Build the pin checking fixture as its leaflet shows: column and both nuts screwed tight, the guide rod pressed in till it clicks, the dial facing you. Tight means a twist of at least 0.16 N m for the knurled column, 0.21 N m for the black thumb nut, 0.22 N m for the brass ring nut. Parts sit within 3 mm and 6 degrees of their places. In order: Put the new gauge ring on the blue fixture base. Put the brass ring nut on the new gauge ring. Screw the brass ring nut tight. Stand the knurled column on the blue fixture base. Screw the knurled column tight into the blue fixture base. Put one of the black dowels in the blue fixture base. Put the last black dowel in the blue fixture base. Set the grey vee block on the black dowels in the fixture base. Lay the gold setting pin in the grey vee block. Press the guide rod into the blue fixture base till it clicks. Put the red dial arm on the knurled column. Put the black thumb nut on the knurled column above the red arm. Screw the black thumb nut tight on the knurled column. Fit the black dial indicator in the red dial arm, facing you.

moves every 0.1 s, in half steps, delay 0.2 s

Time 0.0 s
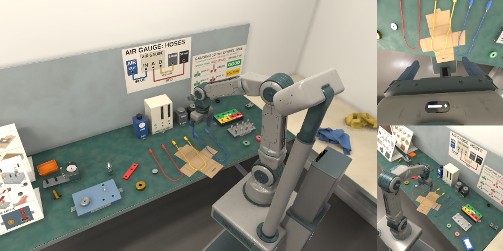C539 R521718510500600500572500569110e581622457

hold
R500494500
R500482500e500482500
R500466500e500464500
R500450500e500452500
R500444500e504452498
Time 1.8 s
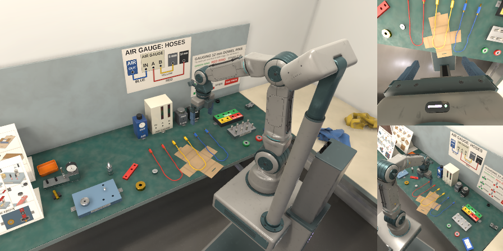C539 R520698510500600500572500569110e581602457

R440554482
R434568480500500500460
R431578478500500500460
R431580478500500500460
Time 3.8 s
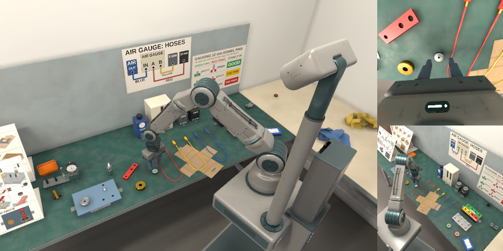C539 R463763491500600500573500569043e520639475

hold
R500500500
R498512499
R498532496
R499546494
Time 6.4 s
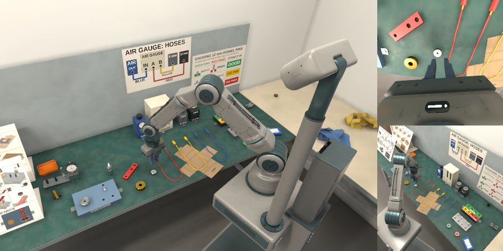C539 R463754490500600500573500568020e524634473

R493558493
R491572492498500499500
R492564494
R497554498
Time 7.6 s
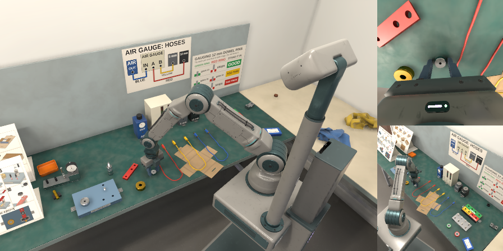C539 R461773489500600500573500568028e515645474

R500496500
R500480500
R500460500
R500440500
R500428500
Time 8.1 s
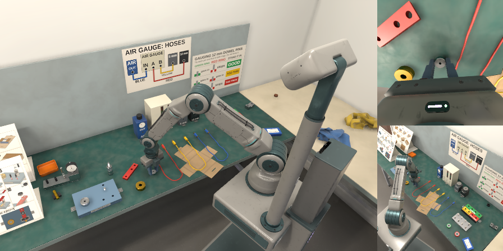C539 R461771489500600500573500568028e515645474

R502432501
R502444501
R500470500
R498488499
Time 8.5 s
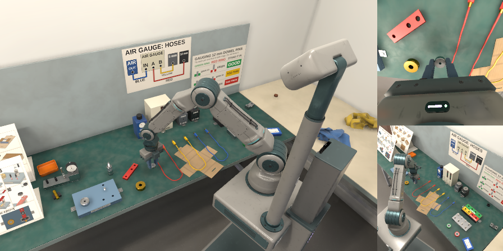C539 R462757489500600500573500568028e522635472

hold
hold
R488488518
R470476538500502500500
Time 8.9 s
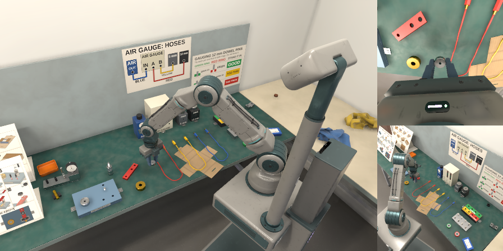C539 R461754488500600500573500568028e522635472

R453478560500504500500
R443486575500504500500
R436490582502504501500
R435490584502504501500
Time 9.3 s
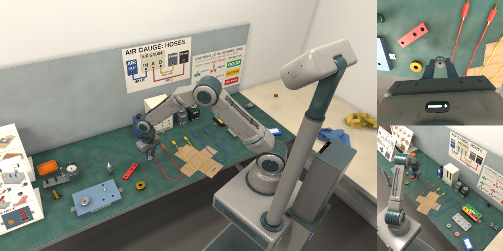C539 R455751497500600500574500567028e520640477

R437488581502504501500
R438488579500506500500
R446488567
R458488552
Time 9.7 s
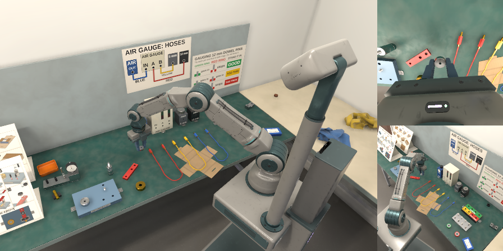C539 R441749513501600500576500565028e514654484

R476490529501502503500
R492494512
hold
hold
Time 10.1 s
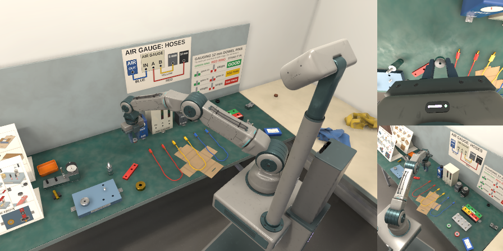C539 R434747522500600500578500563028e511663488

B500500501
B503500507
B508500520
R498500499 B514500537
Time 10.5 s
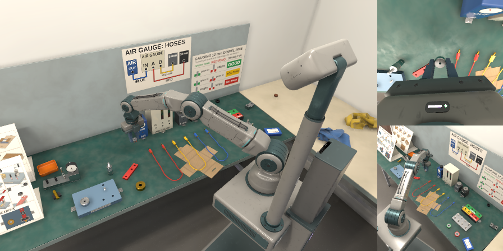C539 R434747522500600500578500563028e511663488

R498502496 B518501552
R498500496 B523501563
B526502571
R498500499 B529502576
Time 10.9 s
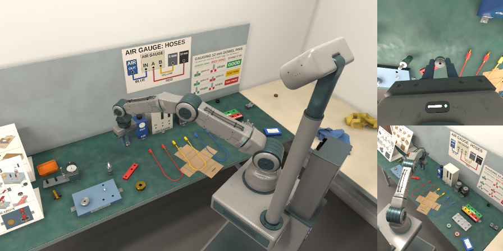C539 R421747507500600500570500571028e500663480

B530502579
B530502578
B528502575
B525502568
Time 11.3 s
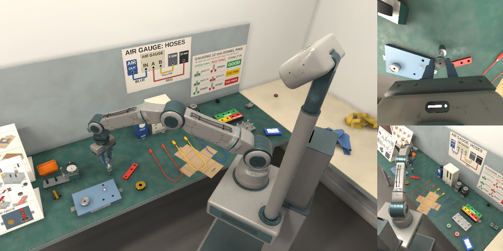C539 R404747479500600500556500583028e488663469

B522502558
R501498502 B517501546
R500498504 B512501531
B506501516
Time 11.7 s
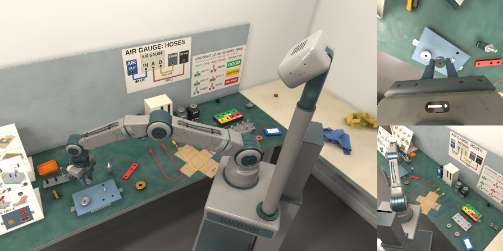C539 R391747443500600500537500593028e474663450

R501498506
hold
hold
hold
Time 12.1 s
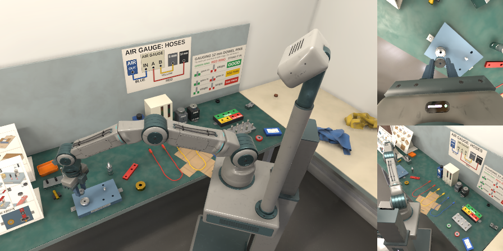C539 R389747437500600500533500594028e473663448

R500504500
R500528500
R499556498
R499570498
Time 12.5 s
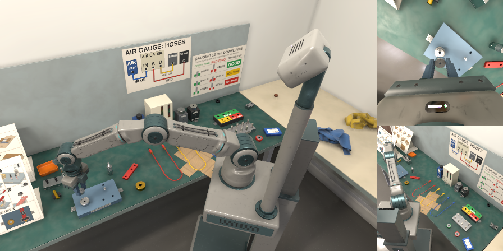C539 R389747437500600500533500594028e472664448

R499562498
R500544500
R500528500
R498512501
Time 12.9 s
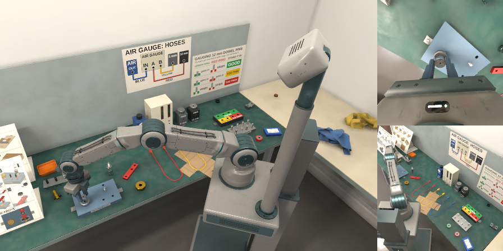C539 R389760436500600500533500594028e470671447

R500506500
hold
hold
R500502500500500500515
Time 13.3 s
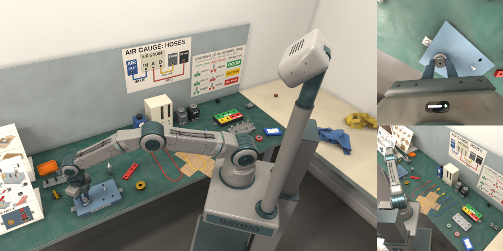C539 R389763437500600500533500594028e470672447

R500502500500500500513
hold
R500498500
R500490500
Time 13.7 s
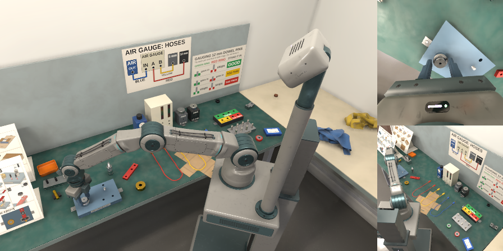C539 R389763436500600500533500594041e470672447

R500474500
R519466509500484500500
R554470526500454500500
R586480544500430500521
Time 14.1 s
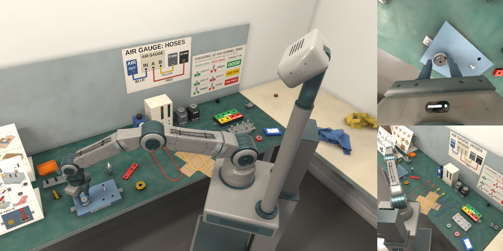C539 R390759437500600500530500595041e471668447

R606492553500416500500
R614500556500412500500
R618504556499410498500
R618502556499410498500
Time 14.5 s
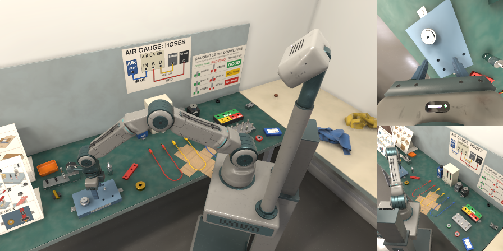C539 R406757445499600500483500599062e478651454

R618500556501410497500
R615500555501412497500
R610504553499416498500
R591512544499426498500
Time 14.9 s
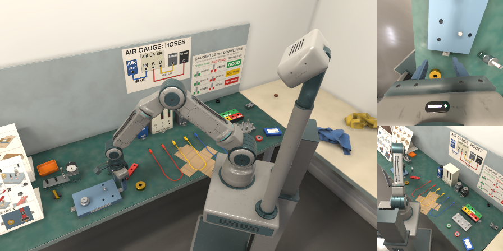C539 R430757457499600500428499570062e489636467

R565522532499442498500
R536524516499462498500
R514514507
R504504500500496500500
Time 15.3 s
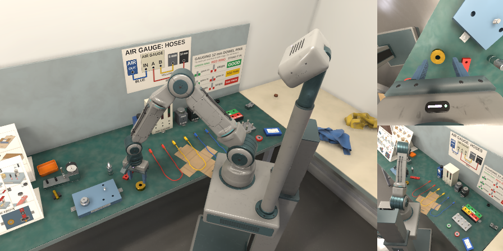C539 R447761465500600500404500527062e497630478

hold
R500500500
R501514502
R502538499502500499500
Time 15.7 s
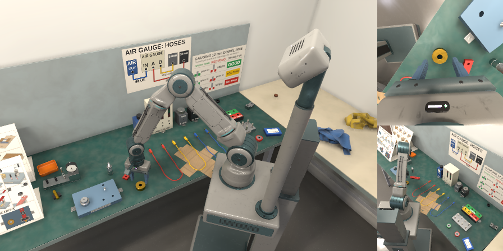C539 R448761465500600500403500525062e497630478

R503554497
R502554499
R501538502
R501518502
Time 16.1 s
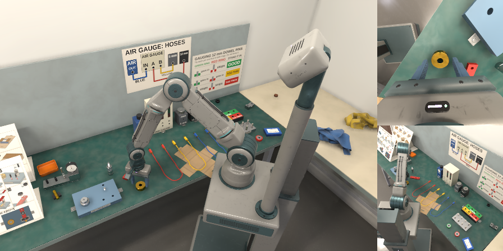C539 R448770465500600500403500524062e491636477

hold
hold
hold
R500500500500500500476
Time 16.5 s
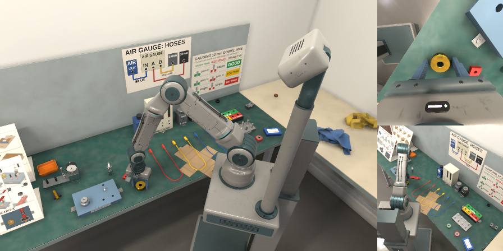C539 R448772465500600500403500525062e490637477

hold
hold
hold
R500490500
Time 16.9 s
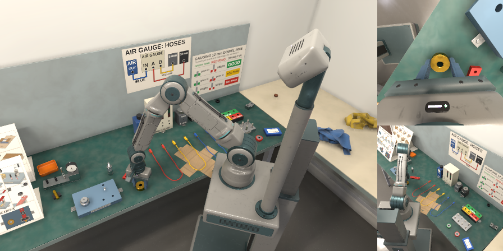C539 R448772465500600500403500525047e490637477

R500472500
R500450500
R500430500
R501428502
R500436500
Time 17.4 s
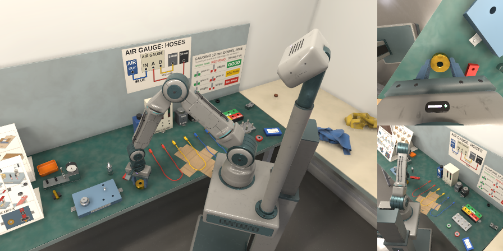C539 R448767465500600500403500525047e493634477

R500458500
R500480500
R500494500
hold
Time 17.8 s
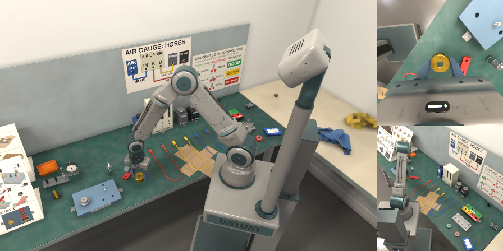C539 R448755465500600500403500525047e501626478

hold
R481492491500480500500
R458486480500456500500
R429490466500430500500
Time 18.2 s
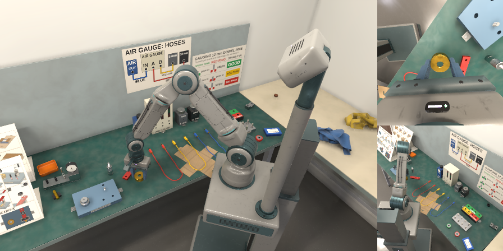C539 R447754465500600500402500520047e501627478

R410500458500416500500
R401504453500410500500
R399504452498408501500
R399502452498406501500
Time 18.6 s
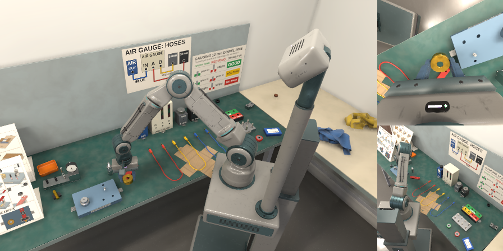C539 R433753458501600501404501474047e495633480

R399500452498408501500
R399498452500408500500
R400498451501408502500
R406500453499410503500
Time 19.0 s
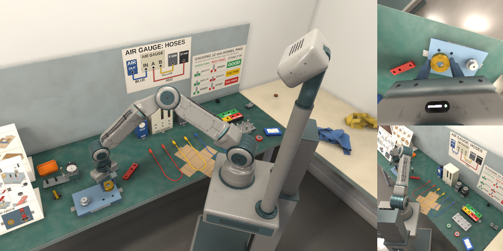C539 R410753447501600500446500416047e480653479

R413502459498418501500
R432504467500436500500
R454508477501454502500
R476510487499470503500
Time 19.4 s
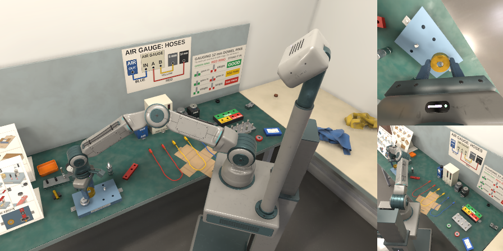C539 R393754438501600500500500400047e471670470

R487510495499480503500
R495508498500488500500
R499506498500494500500
R500502500500498500500
